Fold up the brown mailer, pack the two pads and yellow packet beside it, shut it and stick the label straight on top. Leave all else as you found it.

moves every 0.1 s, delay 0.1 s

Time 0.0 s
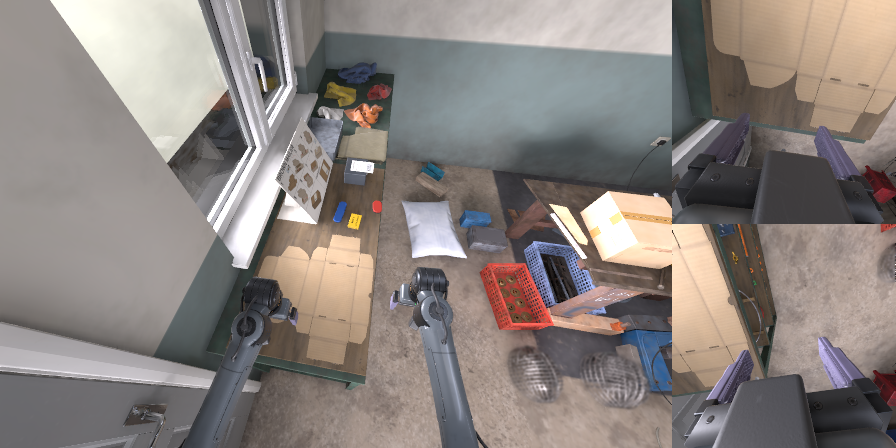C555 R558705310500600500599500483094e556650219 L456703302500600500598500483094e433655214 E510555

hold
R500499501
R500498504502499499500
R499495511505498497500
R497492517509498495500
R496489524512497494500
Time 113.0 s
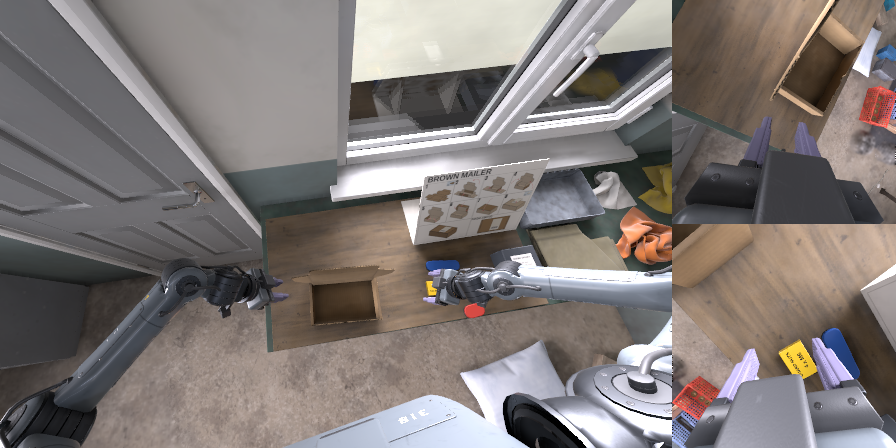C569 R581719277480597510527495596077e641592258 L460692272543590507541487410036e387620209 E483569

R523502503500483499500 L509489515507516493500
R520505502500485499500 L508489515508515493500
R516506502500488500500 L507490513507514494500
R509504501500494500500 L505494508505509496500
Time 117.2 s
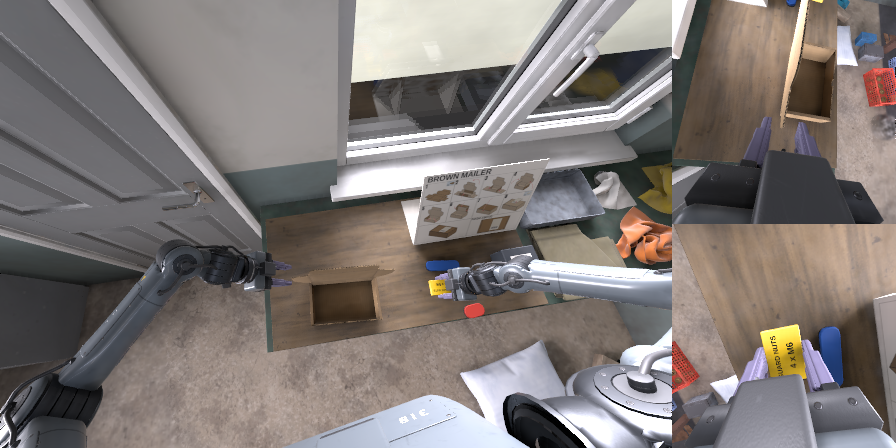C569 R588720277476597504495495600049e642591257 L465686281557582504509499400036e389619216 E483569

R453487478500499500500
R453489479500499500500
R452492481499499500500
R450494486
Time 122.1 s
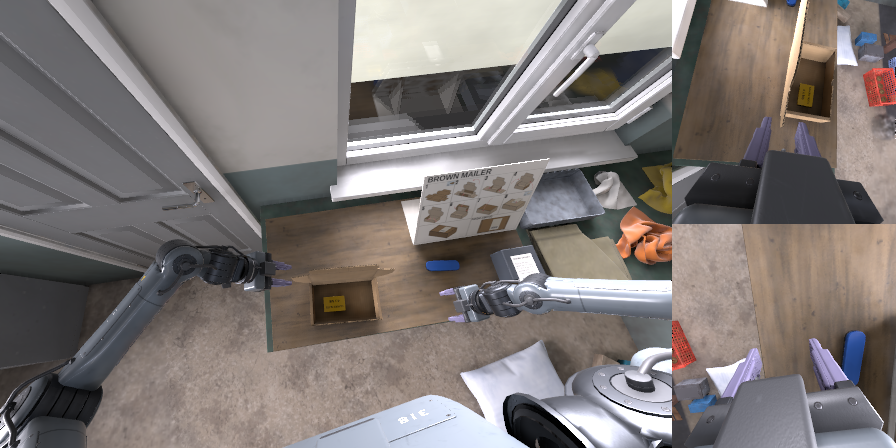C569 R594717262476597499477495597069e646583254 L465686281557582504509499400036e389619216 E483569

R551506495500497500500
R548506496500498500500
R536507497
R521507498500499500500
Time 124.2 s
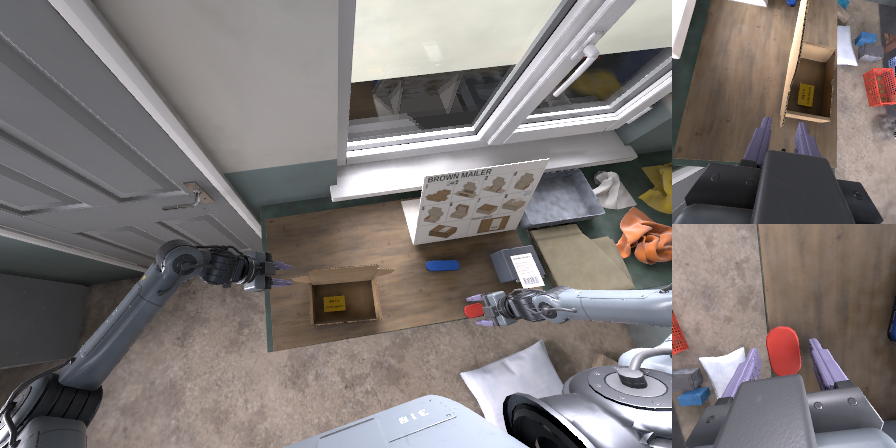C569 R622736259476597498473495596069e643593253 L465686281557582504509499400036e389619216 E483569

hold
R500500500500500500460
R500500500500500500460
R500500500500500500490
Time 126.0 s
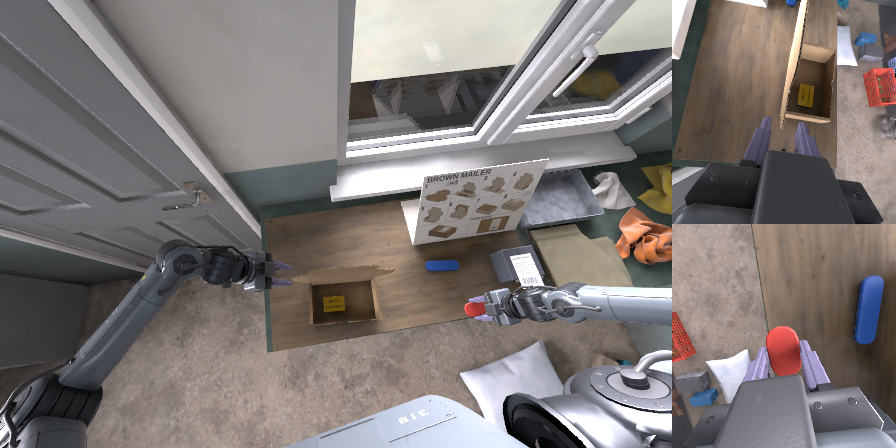C569 R612719260477597500480495598043e647578251 L465686281557582504509499400036e389619216 E483569

R445494505500504501500
R447494505500504500500
R446495505500504500500
R446495505500504500500
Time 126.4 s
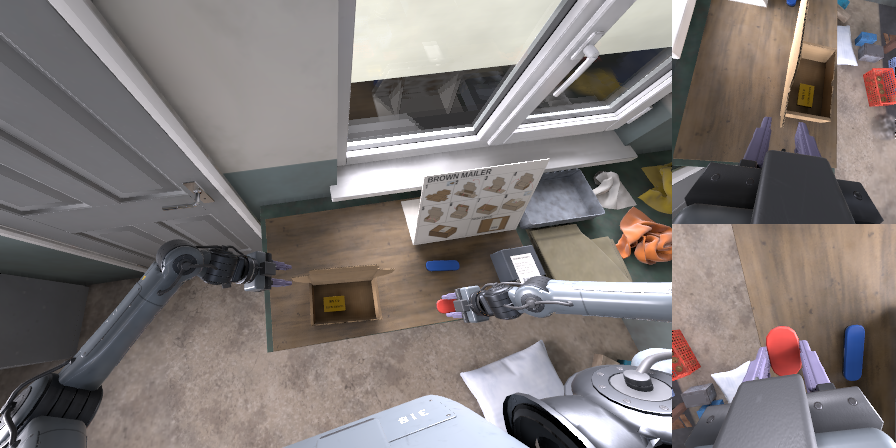C569 R588716262476597502486495599043e646583254 L465686281557582504509499400036e389619216 E483569

R446495505500504500500
R446495505500503500500e484527515
R446496504500503500500e480529518
R446497502
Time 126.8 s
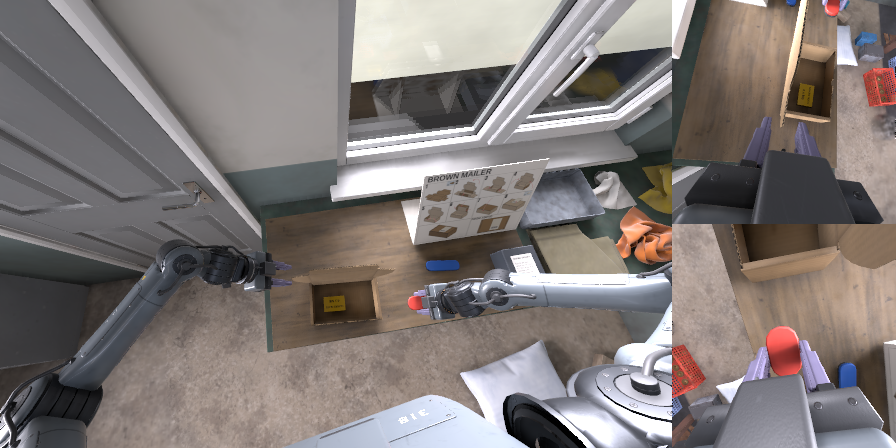C569 R564714265476597503491495599043e640594259 L465686281557582504509499400036e389619216 E483569

R446498500
R445499500
R445499501
R446499500
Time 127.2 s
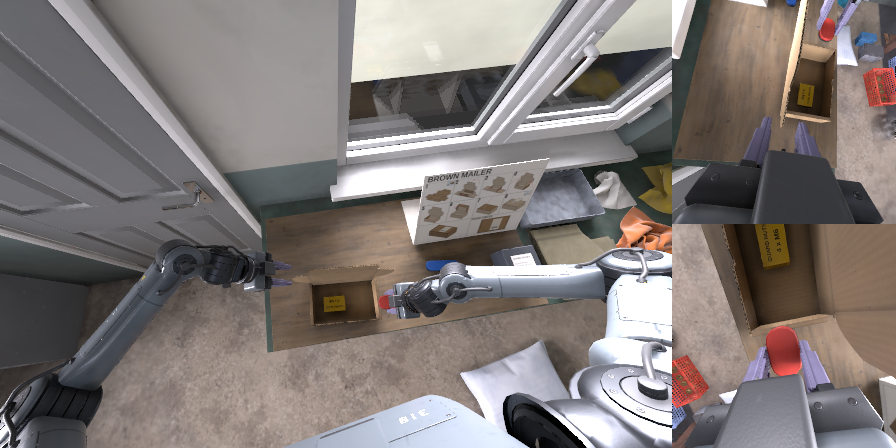C569 R540713265476597503492495600043e629608266 L465685281557582504509499400036e389619216 E483569

R448503500e458529515
R459517502
R473532503
R487537502
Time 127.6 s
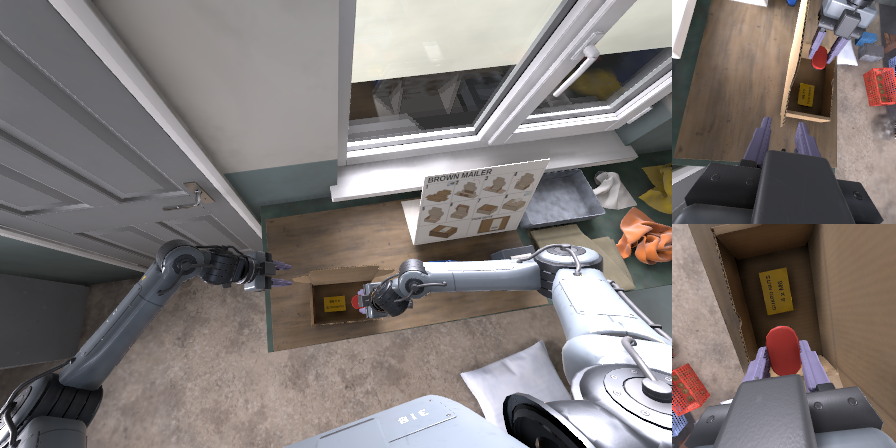C569 R520719265477597503492495600043e611622271 L465686281557582504509499400036e389619216 E483569

R496533502
R501527502
R502521501
R501514500
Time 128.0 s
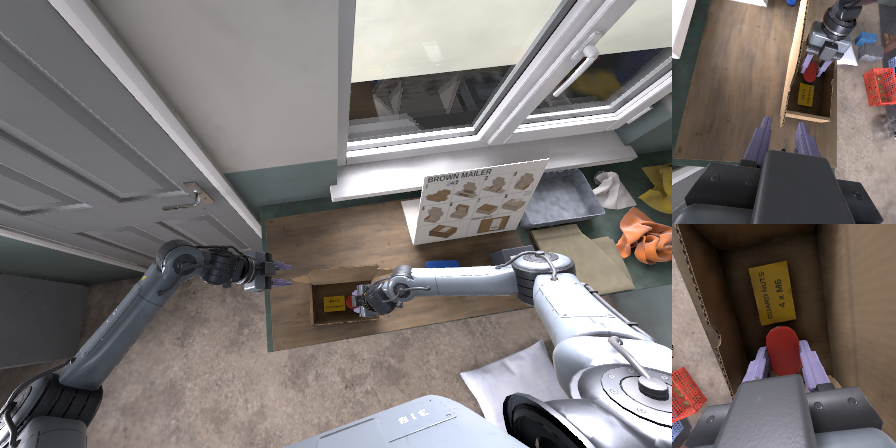C569 R518732266477597503492495600043e604628270 L465686281557582504509499400036e389619216 E483569

R500509500500500500513
R501505500
hold
hold
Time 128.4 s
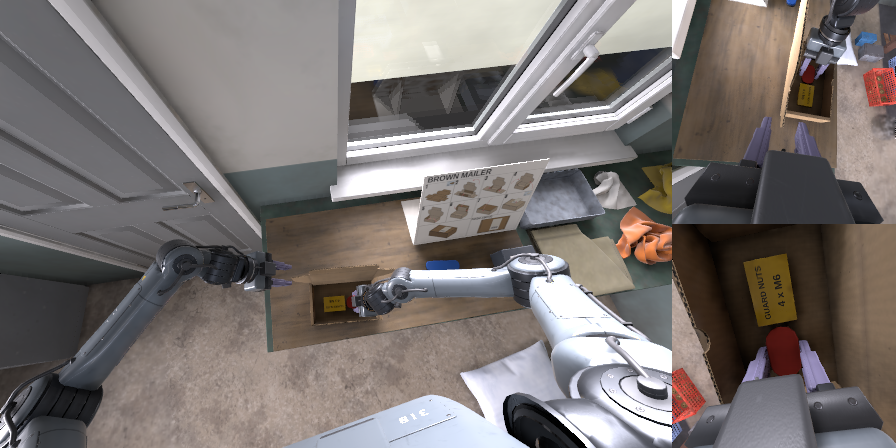C569 R518735266476597503492495600043e603629269 L465686281557582504509499400036e389619216 E483569

hold
hold
hold
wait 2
R500477498e508492506
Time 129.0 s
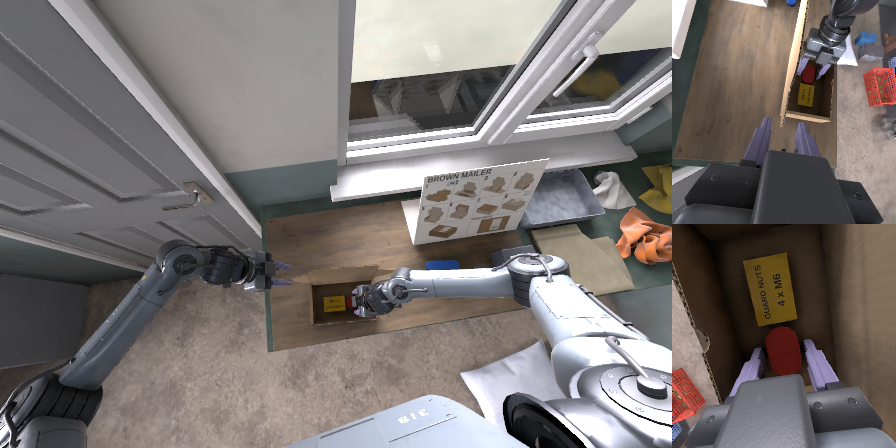C569 R518736266477597503492495600056e603629269 L465686281557582504509499400036e389619216 E483569

R502455496e517484509
R513451498
R526459498
R540475499500501500500
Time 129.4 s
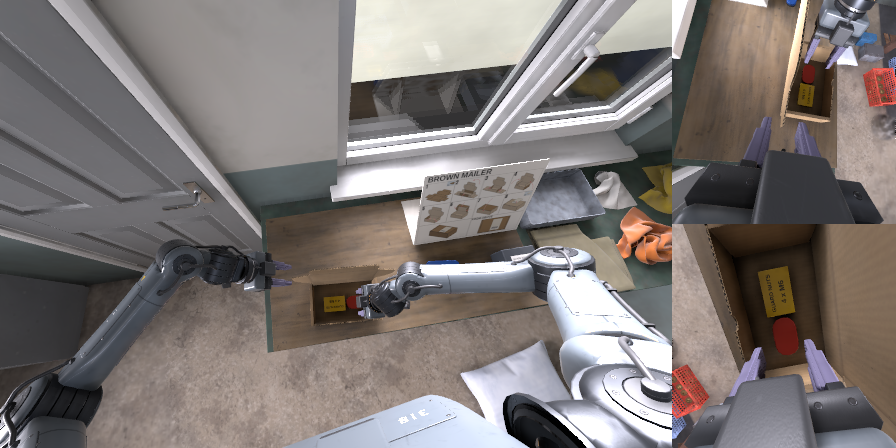C569 R522718265476597503492495600056e610623271 L465686281557582504509499400036e389619216 E483569

R550490500
R555498500
R555499501500501500500
R554500503
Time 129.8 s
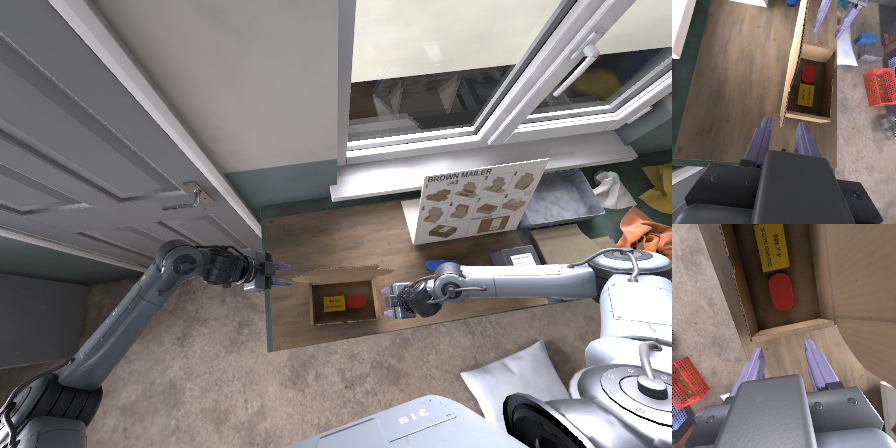C569 R544714265477597503493495600056e627610266 L465686281557582504509499400036e389619216 E483569

R553501507500501500508
R550503517
R546505527500501500500
R543507533
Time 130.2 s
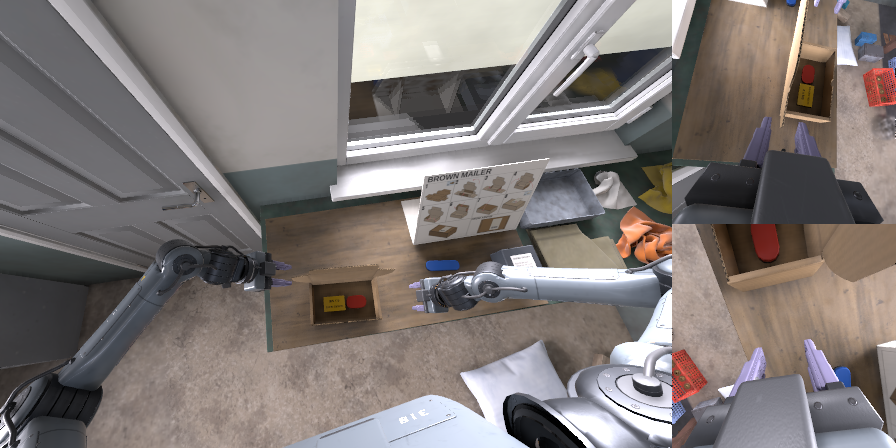C569 R567715270477597504495495600056e638596260 L465686281557582504509499400036e389619216 E483569

R541508535500501500500
R540507536
R540507536500501500500
R541508536e498496506
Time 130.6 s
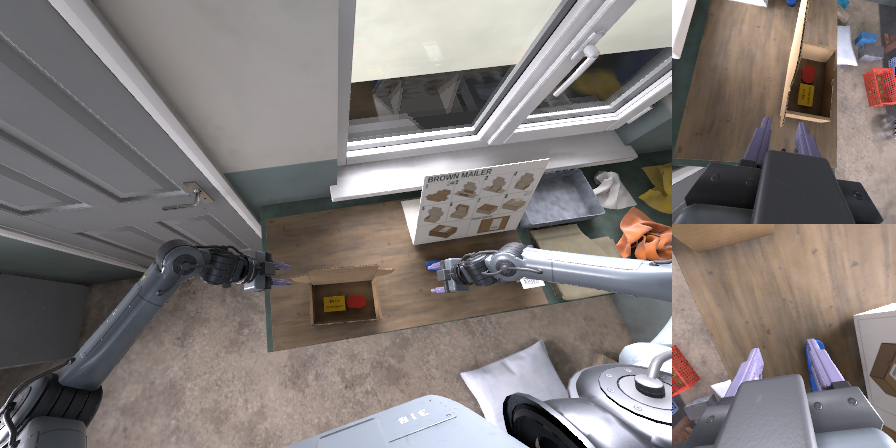C569 R585718286476597504496495600064e641591260 L465686281557582504509499400036e389619216 E483569

R539508534500501500500
R528507526
R517507515
R507505507
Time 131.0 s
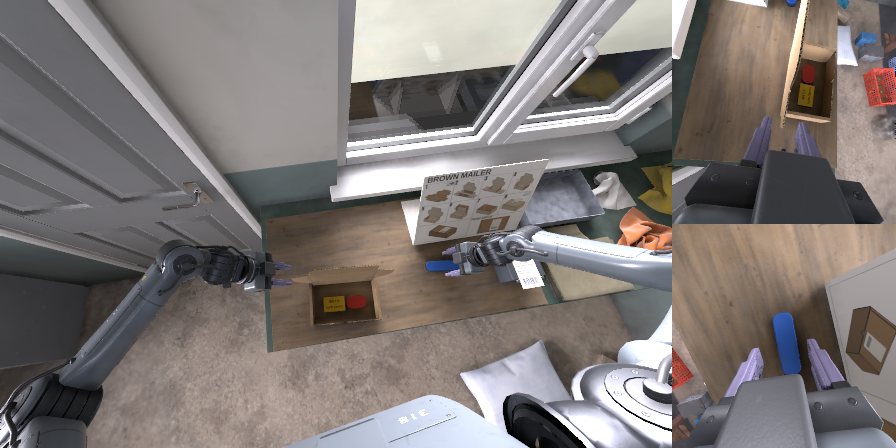C569 R599722298476597504497495600064e640591262 L465686281557582504509499400036e389619216 E483569

hold
hold
hold
R501516499500501500500
R502531498
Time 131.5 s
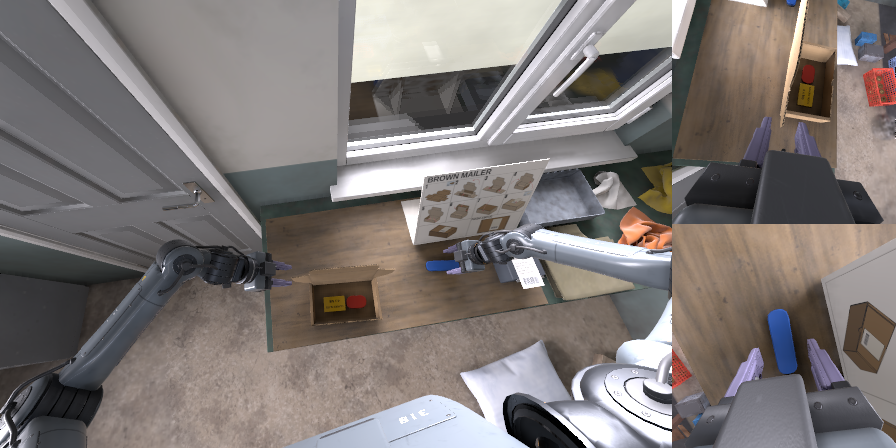C569 R600722299476597504497495600064e639591262 L465686281557582504509499400036e389619216 E483569

R500530497
R500520499
R501513501
R500509500
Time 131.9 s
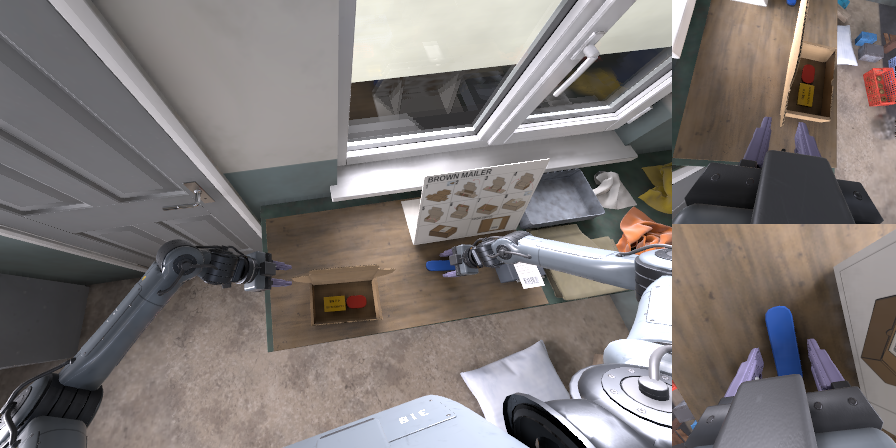C569 R601734299476597504498495600064e635600264 L465686281557582504509499400036e389619216 E483569

hold
R500501500
R500500500500500500460
R500500500500500500460
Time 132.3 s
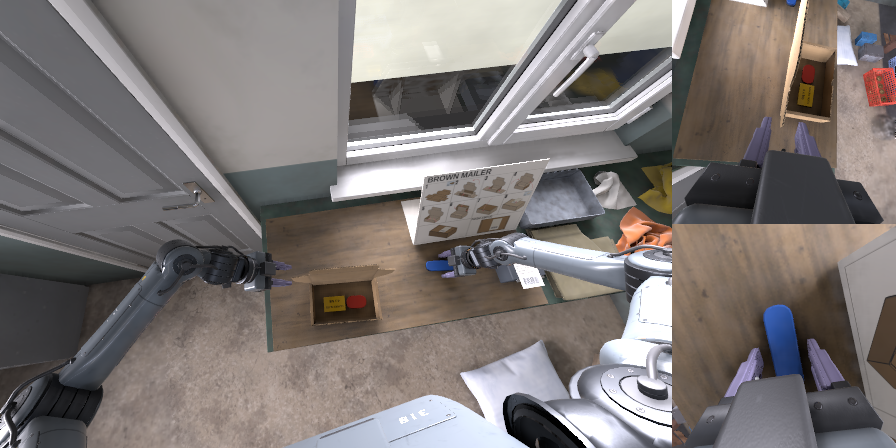C569 R601736299476597504498495600064e634602264 L465686281557582504509499400036e389619216 E483569

R500500500500500500460
hold
R500500500500500500460
R500500500500500500462
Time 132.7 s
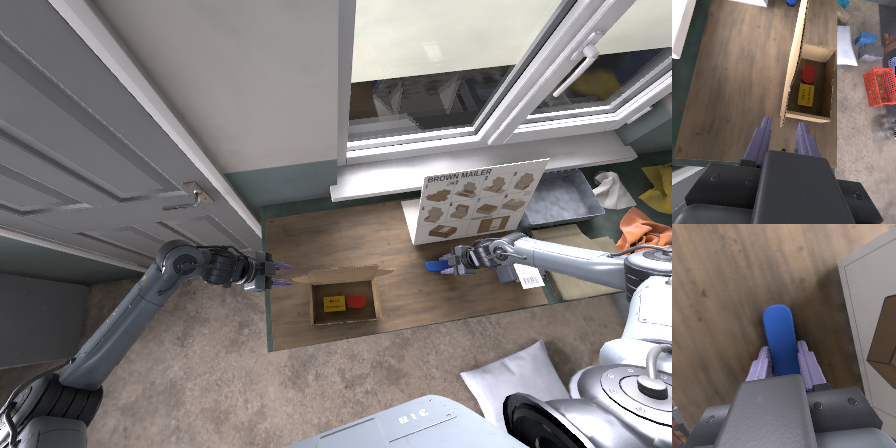C569 R601736299476597504498495600037e634602264 L465686281557582504509499400036e389619216 E483569

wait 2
R500490500
R499478499
R496465496
R489459490500499500500
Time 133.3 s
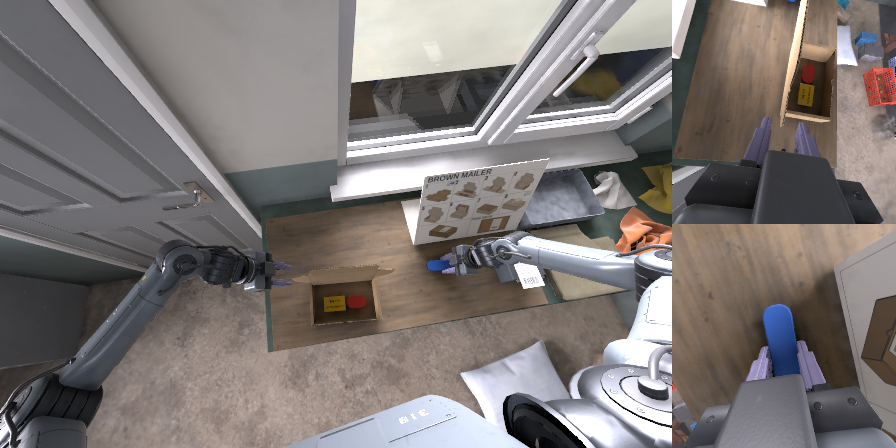C569 R601732299476597504498495600037e636598263 L465686281557582504509499400036e389619216 E483569

R477469479499498500500
R465483470
R459491465500499501500
R459493464500498500500
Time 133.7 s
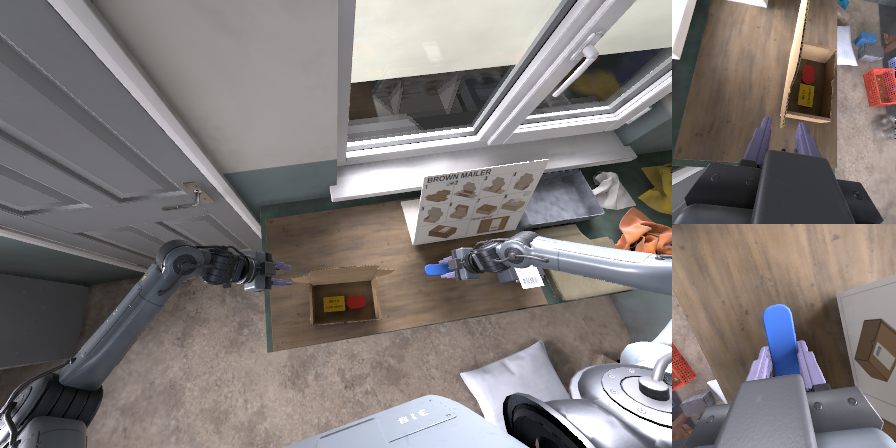C569 R591719290477597503496496600037e641589260 L465686281557582504509499400036e389619216 E483569

R460494464
R459494465500499501500
R459494466500499501500e493513504
R457494469500498500500
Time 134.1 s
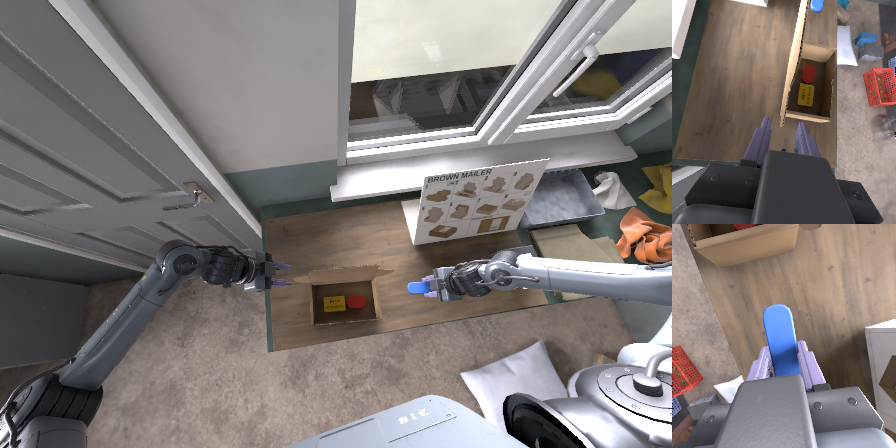C569 R573716275476597503494495600037e641592259 L465686281557582504509499400036e389619216 E483569

R452496480
R448498488
R447498496
R446499499
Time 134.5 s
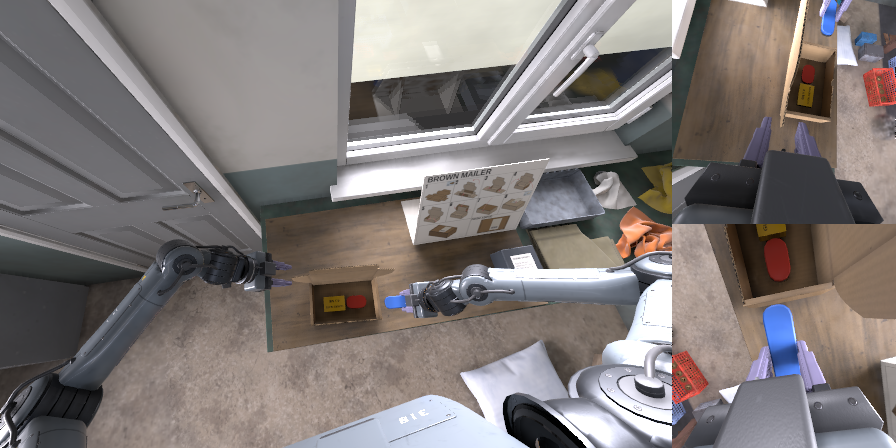C569 R553714265476597503493495600037e634603263 L465686281557582504509499400036e389619216 E483569

R446499500e462532519
R446499500
R446499500
R448501499
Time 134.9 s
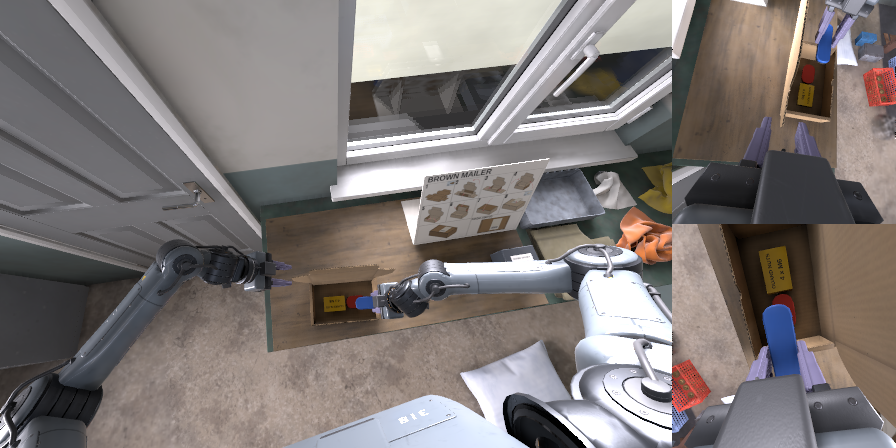C569 R529713264476597503493495600037e618617270 L465686281557582504509499400036e389619216 E483569

R454511501
R464523502
R480529502e477513500
R494530502e488507499
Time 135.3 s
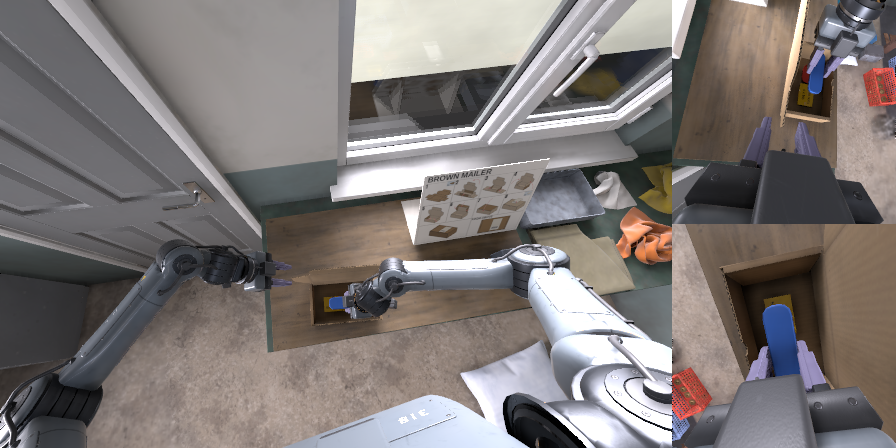C569 R509718265477597503493496600037e599628273 L465686281557582504509499400036e389619216 E483569

R501526503
R502520501
R501515500
R501510500500500500513
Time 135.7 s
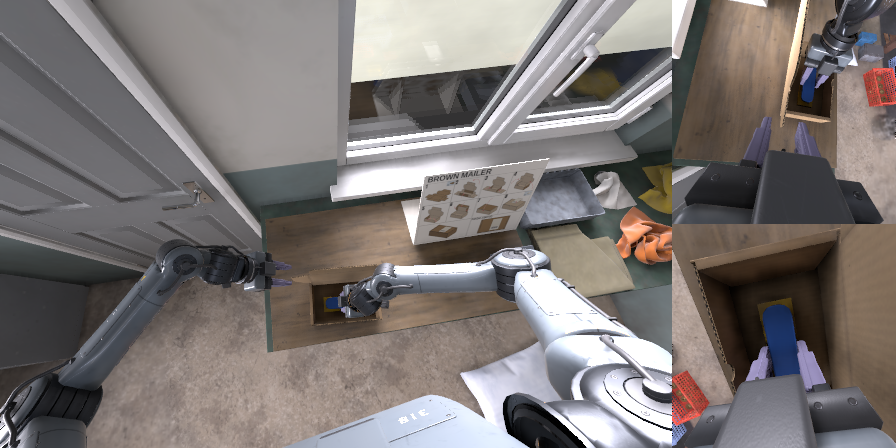C569 R507729265476597503493496600037e595631272 L465686281557582504509499400036e389619216 E483569

R500505500
hold
hold
hold
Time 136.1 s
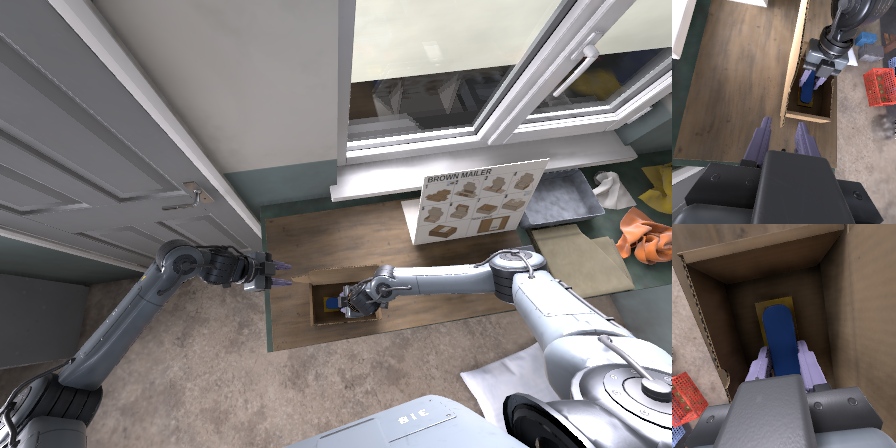C569 R507732266476597503493495600045e595631271 L465686281557582504509499400036e389619216 E483569

hold
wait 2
R501476498
R505455497500500501500
R520456498500500503500
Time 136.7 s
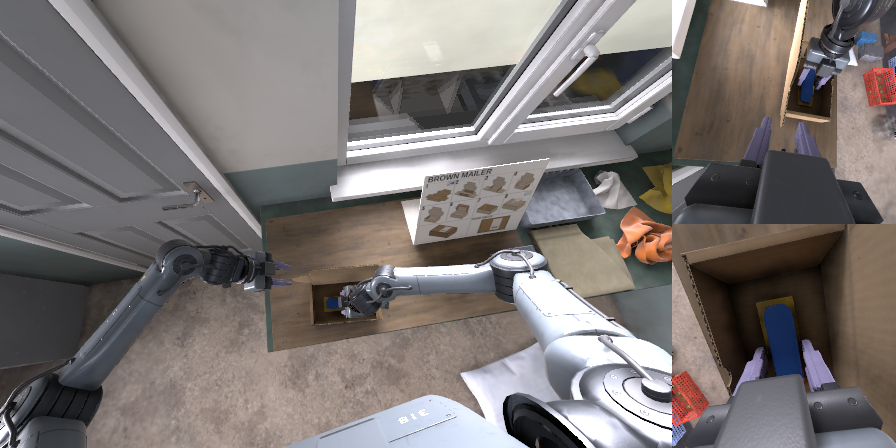C569 R507728265476597502493496600050e596631272 L465686281557582504509499400036e389619216 E483569

R536469498499500505500
R547483498498500508500
R552493500498500510500e557461485
R554498500498500510500e551459482
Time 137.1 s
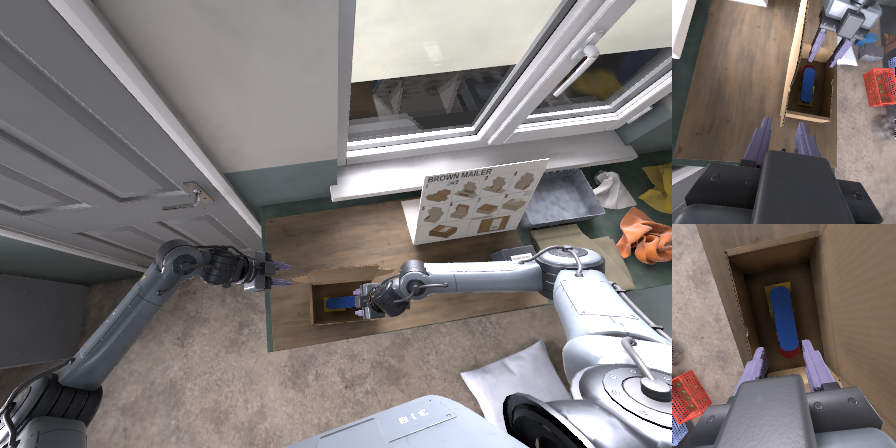C569 R521714264469595501493496600050e615620270 L465686281557582504509499400036e389619216 E483569

R553498501499500511500e544459480
R553498500499500511500
R551495502498500510489
R534482509498499510500
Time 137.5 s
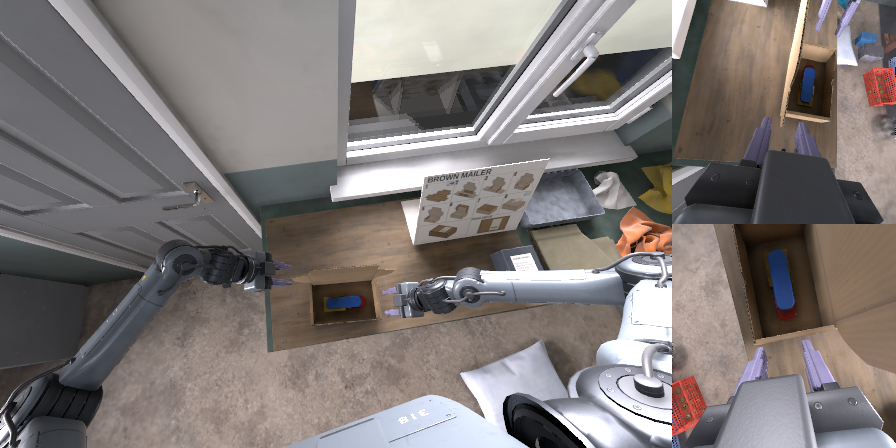C569 R544713264454589499493497600050e635602262 L465686281557582504509499400036e389619216 E483569

R514468518499499511500
R492460523498500511500
R478457523498500510500
R471456524498500510500
